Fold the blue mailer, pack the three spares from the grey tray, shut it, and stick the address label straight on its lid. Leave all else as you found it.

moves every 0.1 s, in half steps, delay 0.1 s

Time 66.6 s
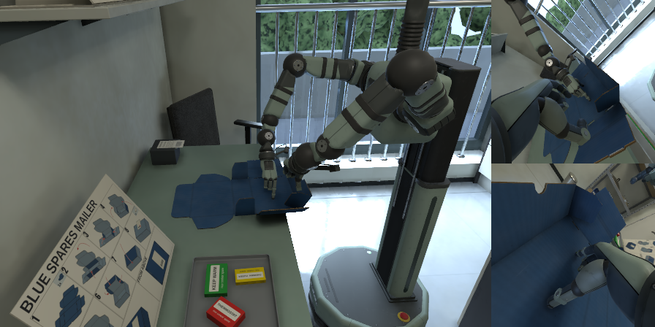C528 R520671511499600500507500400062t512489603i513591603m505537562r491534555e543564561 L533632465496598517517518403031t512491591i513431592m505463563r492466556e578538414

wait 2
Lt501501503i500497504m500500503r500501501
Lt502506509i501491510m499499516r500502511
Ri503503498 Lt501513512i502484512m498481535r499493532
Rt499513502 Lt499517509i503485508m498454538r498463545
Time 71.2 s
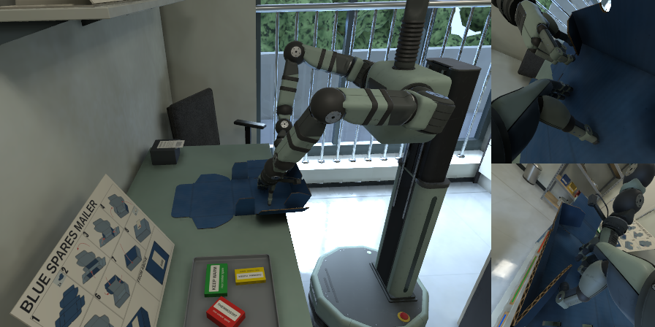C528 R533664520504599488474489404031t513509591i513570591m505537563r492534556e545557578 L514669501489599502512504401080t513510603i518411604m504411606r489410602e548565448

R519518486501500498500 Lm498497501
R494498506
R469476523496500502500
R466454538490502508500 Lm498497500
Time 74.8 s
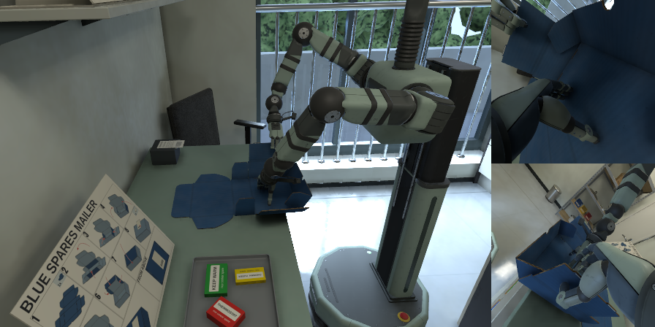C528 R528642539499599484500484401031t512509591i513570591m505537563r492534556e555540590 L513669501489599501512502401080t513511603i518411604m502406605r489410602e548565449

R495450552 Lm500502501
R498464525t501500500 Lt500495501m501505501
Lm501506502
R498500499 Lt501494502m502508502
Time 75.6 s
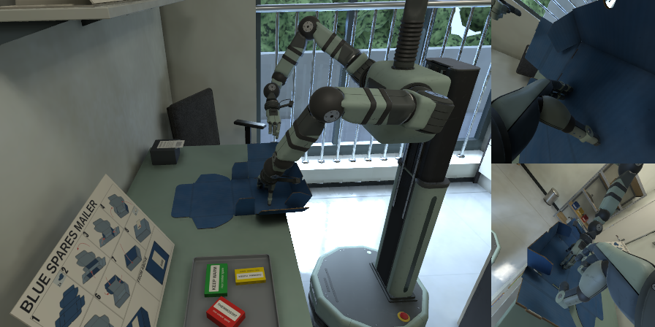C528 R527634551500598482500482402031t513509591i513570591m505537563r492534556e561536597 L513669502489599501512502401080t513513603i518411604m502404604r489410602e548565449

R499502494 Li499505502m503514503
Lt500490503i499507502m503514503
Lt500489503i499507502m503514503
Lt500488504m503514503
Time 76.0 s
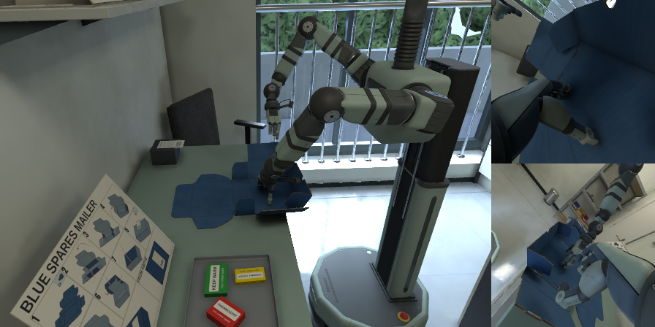C528 R527634551500598482500482402031t513509591i513570591m505537563r492534556e561536597 L513669502489599501512503401080t513513602i518412604m503408604r489410602e548565449

Lt500487503i499508502
Li499508502m502512503
Lt499487503i499508502
Rt500499502i500501503m500500501 Li500508502
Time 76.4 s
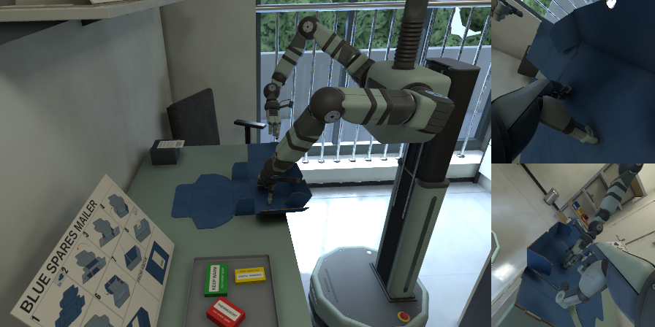C528 R527634551500598482500482402031t513509591i513570591m505537563r492534556e561536597 L513669502489599502512503401080t513512603i517416605m504412605r489410602e548565448

Rt502495508i500507510m499501514r500499508 Lt499486503
Rt501488512i502514512m498517533r499506529
Rt499483511i503516509m498537540r498528544 Lm501509502
Rt500485505i505511503m499547529r498550538 Lt500486503m501508502
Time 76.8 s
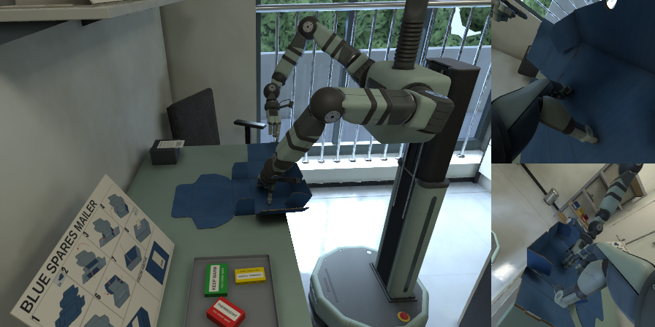C528 R527634551500598482500482402047t514502601i514581602m504542585r491533573e561536597 L513669502489599502512503401080t513511603i517417606m504412605r489410602e548565448

Rt499491501m500538512r499547520 Li501506501
Ri502501500m500522501r500532504 Lt500486503
Rm500510499r500515499 Lm501507502
Rr500508499 L507528490
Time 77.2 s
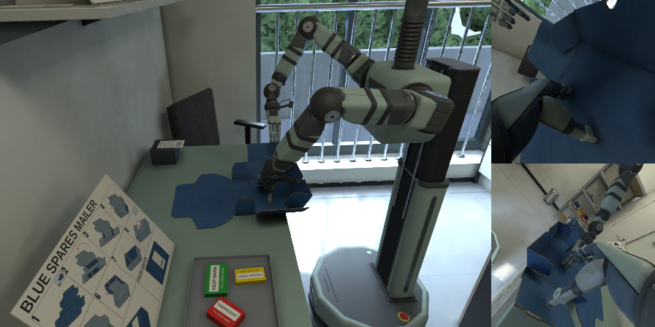C528 R527634551500598482500482402081t513490603i518589604m503586606r490584603e561536597 L513669502489599502512503401080t513510603i517417606m504412605r489410602e548565448

Rr500504499
R482500491501498503500t499507501i500492501m500497500r500498499 Lt499487503i501507502m501506503
R447502475507496507500t499511501i500489501m500493500r500493500 L507530490t499488502m501506502
R420504462511496512500t499513501i500487501m500489500r500490500 Lt499489502
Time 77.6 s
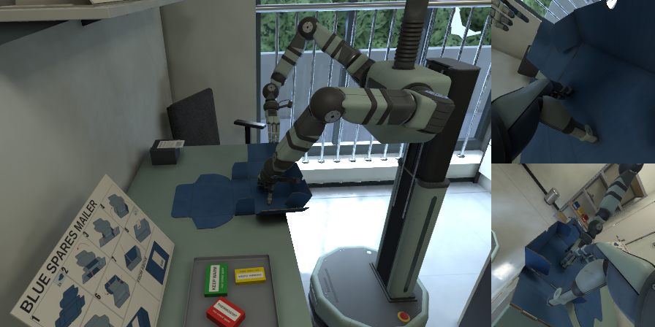C528 R524634550498599483501483401081t513493604i518585605m503588605r490588602e560536596 L513669502489599502513503401080t513509604i517417606m504412606r489410602e548565448

R411504457513496513500t500512500i500488500m500488500r500489500 Lt499490502i501506501m500505502
R410504458513494513500t500511500i500488500m500488500r500489500 Lt499491502i501504500m500504502
R412506459513494513500t500512500i500488500m500489500r500489500 Lt499492501
R419516464511496512500t500507500i500494500m500489500r500489500 Lt499493501i502503500m500503502
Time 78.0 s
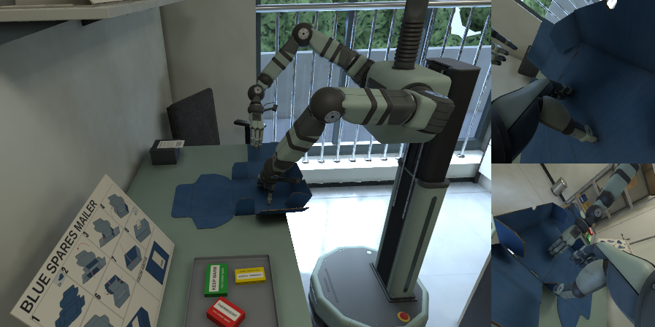C528 R505635541490599492507493400052t513507605i518570605m503574605r490575602e553541586 L513669502489599502513503401080t513510603i517417606m504412606r489410602e548565448

R431532470508496505500t500506500i500495500m500490500r500489500 Lt499494501
R446546480507498497500t500504500i500496500m500495500r500495500 Lt499496500
R463554490503500492500m500496500r500496500 Lt499497500i501504501m500503501
R478548498503500492500t500501500i500499500m500499500 Li500505501
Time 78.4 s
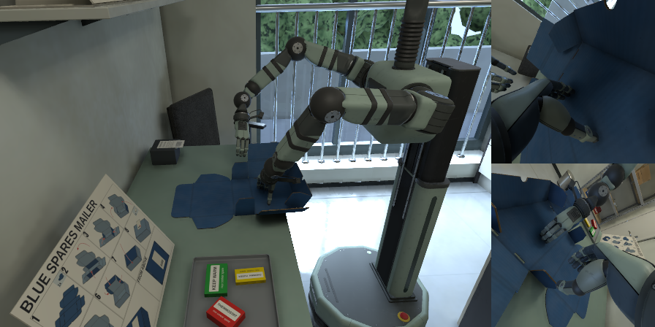C528 R492643536488599498509499400036t512515605i518563605m503563605r490564602e546552578 L513669502489599502513503401080t513509603i518417605m504412606r489410602e548565448

R490526501t501508498i500496499m500496499 Lm499502501
Rt500501500i500500501m500499500 Lt499496501i500506501
R500500500t500506499i500497500m500498500
Rt500498501i500502501m500501501 Li500507502m500501501
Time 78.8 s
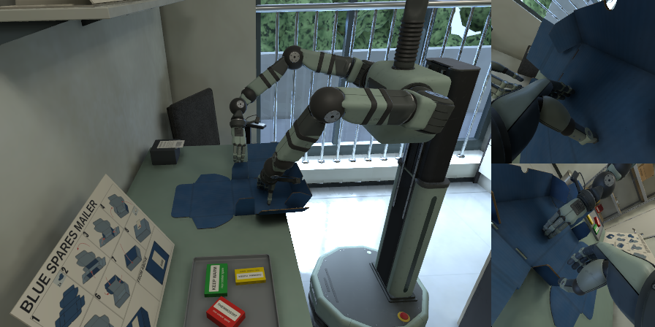C528 R490647536491600499509500400029t513519604i518561605m503561605r490563602e544560577 L513669502489599502512503401080t512510603i518418606m503412606r489410602e548565448

Ri500501500m500501500 Lt500495501
Rm500501500 Lm500500501
R497502501t500498500
Lt501496501m500499500
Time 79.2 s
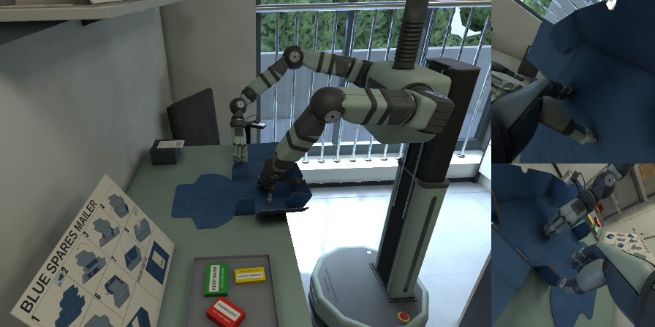C528 R490647536491600499509500400031t513518605i518562606m503562605r490563602e544560577 L513669502489599502512503401080t512509603i517418606m503412606r489410602e548565448

Li501506501
hold
Li501505501
Li501504501m500499500
Lm500498500
hold
L505532492i500503500
Lt501497500m500498500
Li500502500
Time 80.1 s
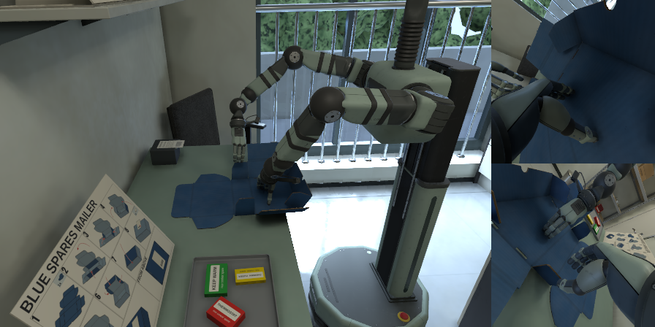C528 R490648536491600499509500400032t513517604i518562606m503562605r490563602e544560577 L513669501490599501512503401080t512509603i518417606m503411606r489410602e548565449

Li500503501
Li500503501
Lt502498501i500505501m500498500
Li500504501
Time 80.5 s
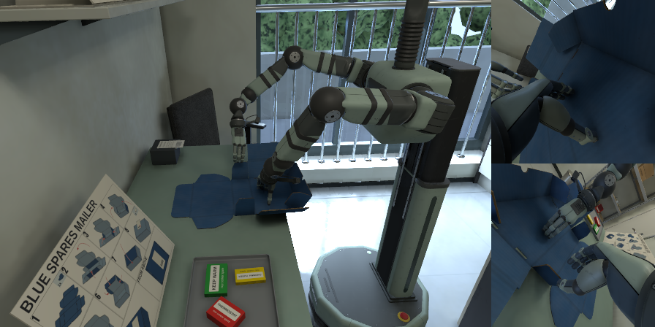C528 R490648536491600499509500400032t513517604i518562606m503562605r490563602e544560577 L513669501490599501512502401080t512509603i518416606m503410605r489410602e548565449

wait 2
Lm500501500
hold
Li501502500
Lm500501500
Lt502497500
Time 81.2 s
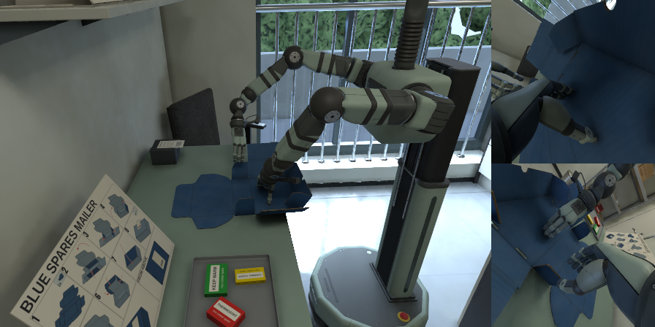C528 R490648536491600499509500400032t513517604i518562606m503562605r490563602e544560577 L513669501490599501512503401080t513509603i517417606m503410605r489410602e548565449

R497512501498500499500t500503500i500496500m500497500r500496500
R496532502t500505500i500494500m500495500r500495500
R493548503501502498500m500495500r500494500
R494546501t500504500i500494500m500495500r500494500 Li500504501
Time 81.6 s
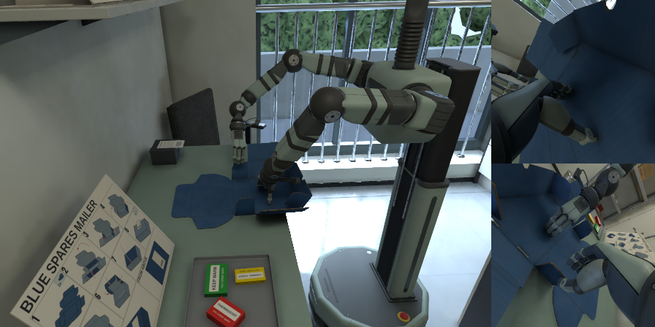C528 R490652536491600499509499400026t513520604i518558606m503559605r490559602e543563577 L513669501490599501512502401080t513509602i518416605m503410605r489410602e548565449

R496536500500500500500t500504500i500494500m500495500r500494500 Li500505501
R497522501t500504500i500494500m500495500r500494500 Lm500501500
R497512501t500504500i500494500m500495500r500494500 Li500506501
Rt500504500i500494500m500495500r500494500
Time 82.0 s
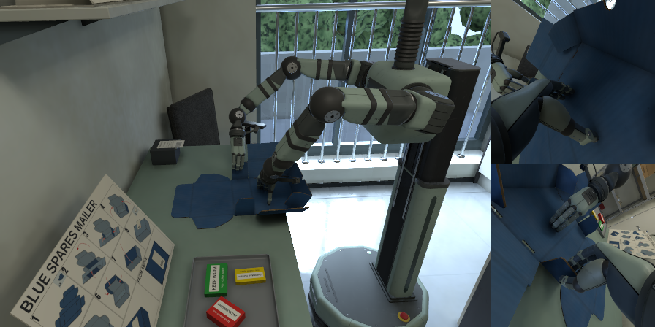C528 R489658536491600499509500400015t513524604i518551606m503553605r490552602e542570576 L513669501490599501512502401080t513509602i518417605m503410605r489410602e548565449

Rt500504500i500494500m500495500r500494500 Li500507502
Rt500505500i500493500m500495500r500494500 Lt502497501i500508502
Rt500505500m500495500r500495500
Rt500505500m500495500 Li500508501
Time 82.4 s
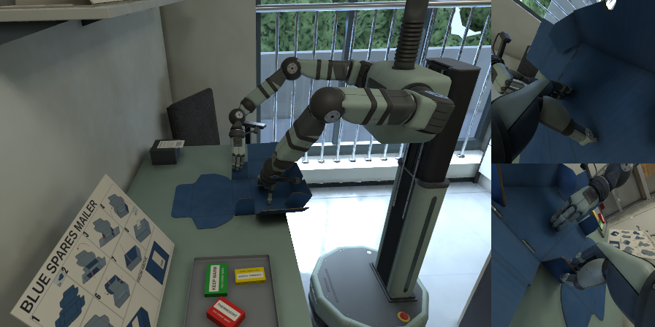C528 R489659536491600499509500400004t513529605i518544606m503547606r490545603e542570576 L513669501490599501512503401080t513509602i518417606m503410605r489410602e548565449

Rt500501500m500499500r500497499
Rt501511496i499493497m500498498r500495499
Rt502522490i499486494m500495497 Li500509502
Rt504530484i498482491m501493495r501495498 Li500510502
R503500499499500502500t504528485r501494497 Li500509502
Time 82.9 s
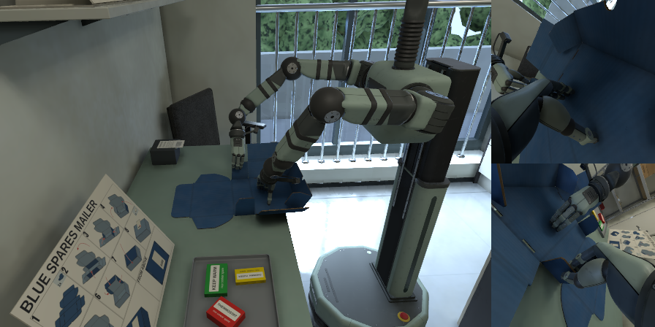C528 R489659536491600499509500400000t513531604i516542605m503543604r489542603e542570576 L513669502490599502512503401080t513510602i517418606m503410605r489410602e548565449

R512496500500500507500t504528485i501481491m501494497 Li500507501
R522494500500500512500i499482491
R529496500499500513500r502494497
R535498501497500515500t504529485
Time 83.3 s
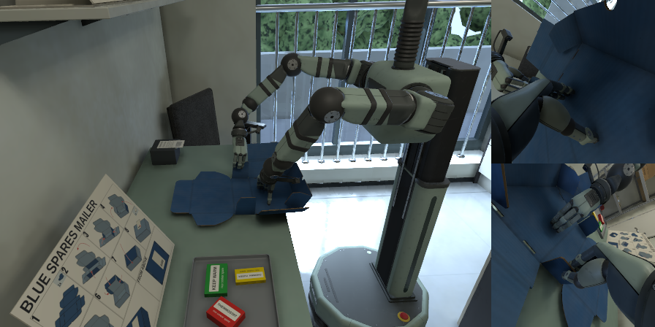C528 R491658536486599498509500400000t513532604i517541605m505542604r488541602e543565576 L513669502490599502512503401080t513510603i518418606m503410605r489410602e548565448

R541500503498500518500
R548502503499500521500e512458508
R553508503499500521500e511468509
R553516503500500519500r501496498e507482507
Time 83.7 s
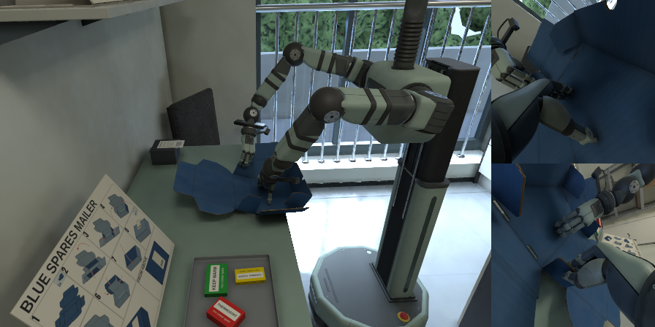C528 R497656536470595496509499400000t511531604i517541605m505542604r490541602e545556577 L513669502490599502512503401080t513510603i518418606m503410605r489410602e548565449

R550522504500500519500 Li499508501
R547530504499500521500 Lt503497500
R544536505499500521500t508529485m499495498
R541542507500502519500
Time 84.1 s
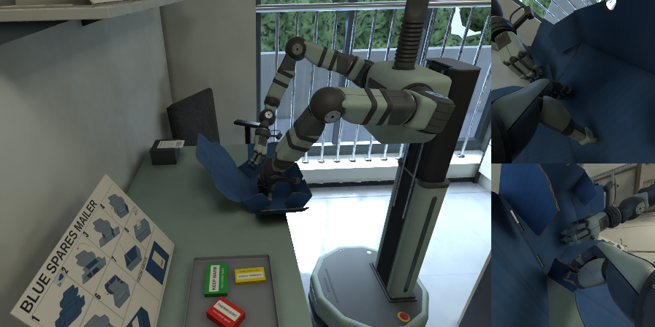C528 R505657536454588495510499400000t510532604i517541605m505542603r490542602e546553579 L513669502490599502512503401080t512509603i517417606m503410605r489410602e548565449

R533546507501502517500
R524540506500500512500t509529485m500496498
R511528505500500504500 Lt504497501
hold
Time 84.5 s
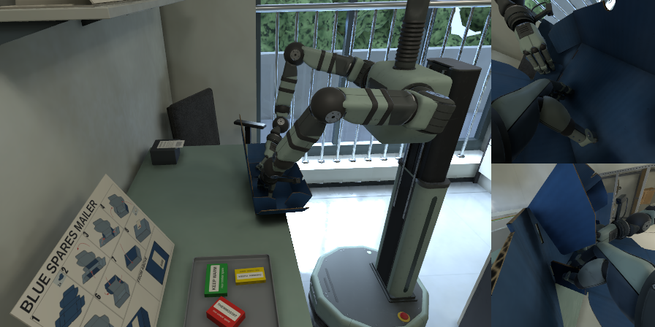C528 R512663537442581494509499400000t510532604i517541605m503542604r490542602e545558581 L513669501490599502512503401080t512509602i517417605m503410605r489410602e548566449

hold
Rt510529484
Li500508502
hold
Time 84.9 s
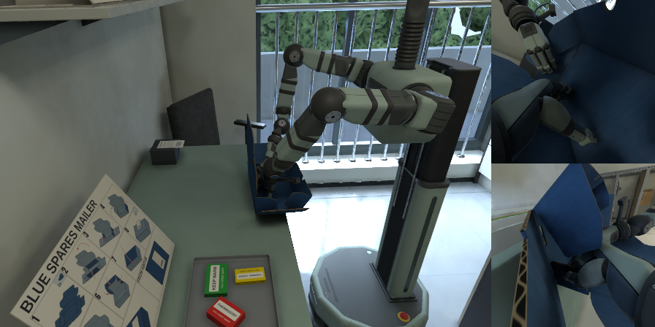C528 R512663537441580494509499400000t511532604i517541605m503542604r490542602e545559581 L513669502490599502511503401080t512510602i517417605m503410605r489410602e548566449

Lt504497501
hold
Li500508501
Lt505497500
Li501507501
hold
Li500508502
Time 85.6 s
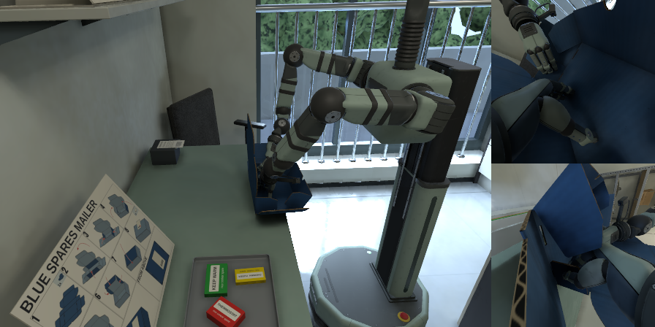C528 R512663537441580494509499400000t511532604i517542605m503543604r490542602e545559581 L513669501490599502511503401080t513509602i518417606m503410605r489410602e548566449

hold
hold
Li500508501
hold
Rt510528485 Li500507501
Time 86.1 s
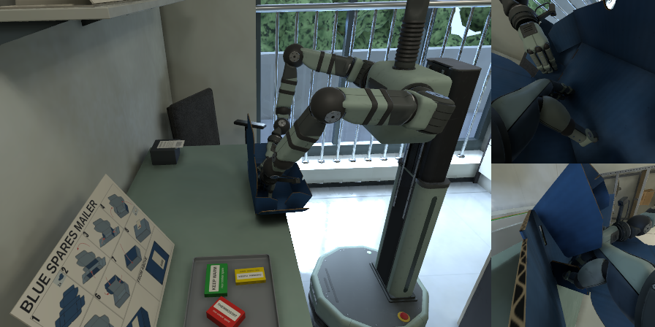C528 R512663537441580494509499400000t511532604i517542605m503543604r490542602e545559581 L513669501490599501512503401080t513509602i518417606m503410605r489410602e548566449

Li499507501
hold
Li499508501
hold
hold
Li499509502
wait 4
Rt511528485
hold
hold
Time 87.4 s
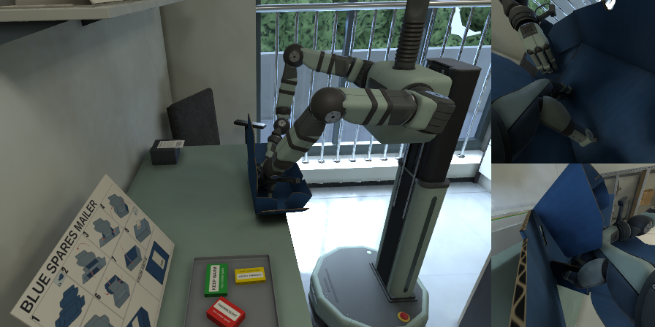C528 R512663537441580494509499400000t512532604i517542605m503543604r490542602e545559581 L513669501490599502511503401080t513509602i517417606m503411605r489410602e548566449

R500508504501500503500 L505482492t501487504i500506501m500504500r500504500
R500506504500502504500 L505434492t500485503i500507500m500507500r500507500
R500506504501502503500 L504392498497496501500t498485502i501506499m500510500r500510500e528406482
L518382490498492499500i501506499m500511500r500511500
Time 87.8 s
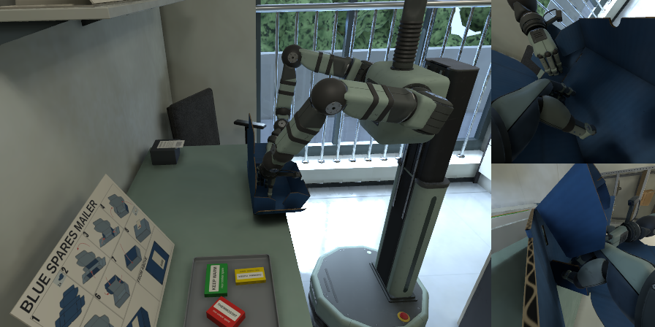C528 R512664537439579494509499400000t513532604i518542605m503542604r490542602e545560582 L513660500491600499512500401066t514498605i517424606m503415605r490415602e550559448

L544408469498480496500t499499499i500506499m500512500r500511500
L567438448495468492500t500500499i500503499m500507500r500506500
L583468435495460490500t500499500i500502500m500505500r500505500
L589484429495456490500t500496500i500503500m500501500r500504500
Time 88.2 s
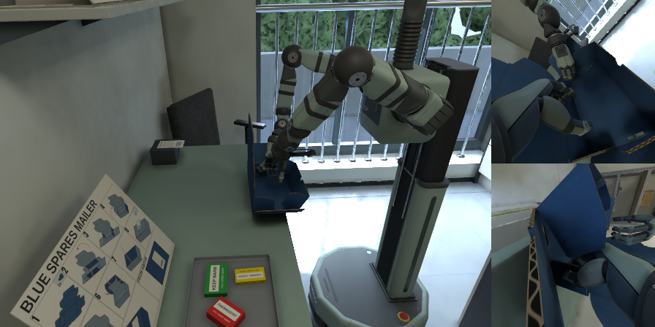C528 R512664537439579494509500400000t513532604i518542605m503542604r490542602e545560581 L524643492495600496530498405052t513493604i518430605m503427605r490426602e559540440

Rt509528485i498481490 L592490428494454491500t501484499i500510500m500505500
L590494432494456491500t500499500i500501500m500502500
L571514449495466492500i500498500m500502500
L548534467497478493500
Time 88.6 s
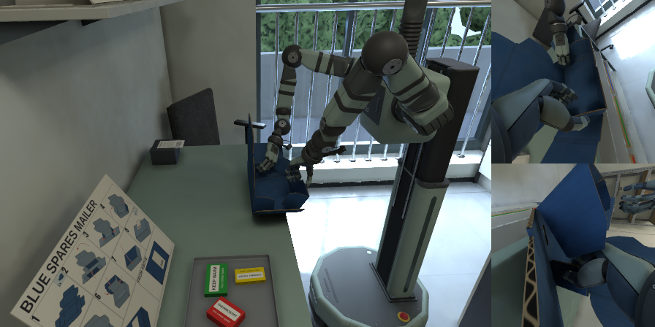C528 R512664537439579494509500400000t513532604i518542605m503542604r490542602e545560581 L543641478503600492558492419040t513485604i518435605m503430605r490430602e571531430

L524542482498488496500
L506536494
L487520501
L475508503
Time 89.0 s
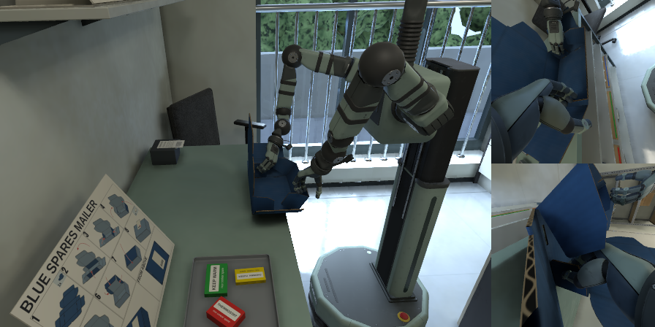C528 R512664537439579494509500400000t514532604i518542605m503542604r490542602e545560581 L547649474506599492564490424047t513490604i518431605m503431605r490430602e569536426

L469508499
L469510499
L471514500m500497501
R503504502499500502500 L474516500
